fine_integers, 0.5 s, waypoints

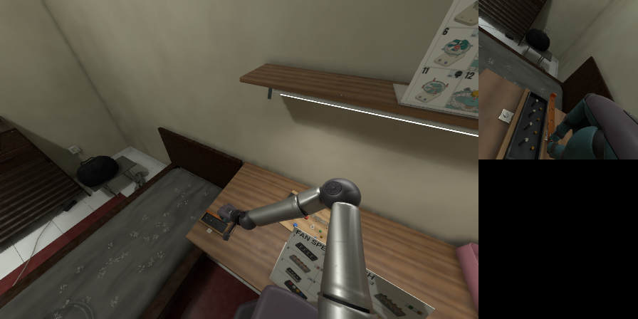R 308 478 84, 6 19 -98, 16 97 19, 0, tips 15 39 124, 17 51 125, 6 45 63, -10 43 55, -22 42 50. Base. Camera 13 199 896, 62 38 -69, 52 -85 0
30809,47756,8366,2520,30730,2965,0,1543,3889,12389,1712,5094,12528,644,4470,6263,-1048,4302,5542,-2224,4196,5044,0,0,0

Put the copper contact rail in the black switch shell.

30780,47763,8107,2772,30718,2999,0,1615,4611,12148,1844,4338,12223,643,4488,6329,-1024,4244,5567,-2148,4098,5100,50,49,8
